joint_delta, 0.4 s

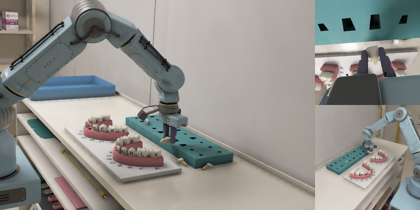R joints 35 41 32 95 -42 57 -15, 592 -132 60, 4 0 -100, 13 -99 0, 23. Torso joints 495. Base. Camera -87 -1200 471, 50 84 -23, 87 -50 6

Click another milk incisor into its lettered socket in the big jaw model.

R472515481454503533533477 B500500500
